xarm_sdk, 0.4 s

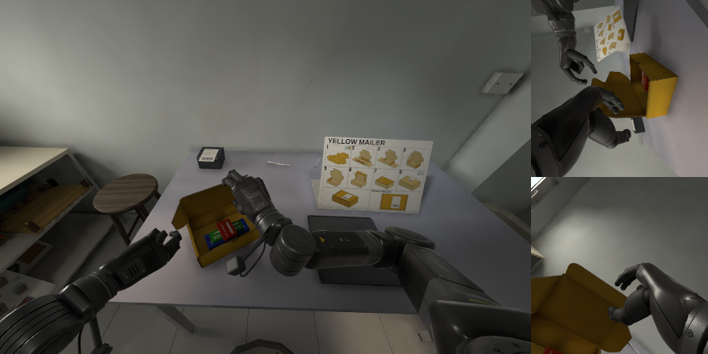R 465 -28 249, 77 28 -57, 53 20 82, 43, tips 15 19 124, 24 77 126, 6 76 125, -10 40 66, -21 39 59. L 419 170 157, 87 2 -50, -10 98 -15, 40, tips 15 -20 124, 23 -74 126, 6 -74 125, -10 -41 66, -21 -39 60. Base. Head -15 36. Camera 119 -22 592, 73 -20 -65, -25 -97 2
right.set_servo_cartesian([465.4, -27.9, 248.7, 124.6, 0.5, 110.2])
right.set_gripper_position(379)
right.move_thumb(15.3, 18.8, 124.3)
right.move_index(23.9, 76.7, 125.5)
right.move_middle(6.5, 76.4, 125.1)
right.move_ring(-10.1, 40.4, 65.7)
right.move_little(-21.2, 39.4, 59.2)
left.set_servo_cartesian([419.1, 170.2, 157.4, -163.7, 58.7, -159.9])
left.set_gripper_position(351)
left.move_thumb(15.2, -19.7, 124.5)
left.move_index(23.3, -74.3, 125.7)
left.move_middle(5.9, -74.3, 125.3)
left.move_ring(-10.1, -40.5, 66.2)
left.move_little(-21.4, -39.4, 60.0)
base.move(0.0, 0.0, 0.0)
head.move(-14.6, 35.6)

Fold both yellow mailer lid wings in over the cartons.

right.set_servo_cartesian([462.9, -66.5, 250.4, 125.7, 12.9, 124.3])
right.set_gripper_position(336)
right.move_thumb(15.3, 21.8, 123.8)
right.move_index(23.4, 71.7, 125.0)
right.move_middle(6.5, 72.3, 124.8)
right.move_ring(-10.2, 40.4, 65.8)
right.move_little(-20.9, 39.4, 59.2)
left.set_servo_cartesian([419.8, 167.8, 156.4, -163.1, 59.8, -159.1])
left.move_thumb(15.5, -19.5, 124.4)
left.move_index(23.3, -74.5, 125.7)
left.move_middle(5.9, -74.5, 125.3)
left.move_little(-21.1, -39.4, 60.1)
base.move(-0.1, 0.0, 0.0)
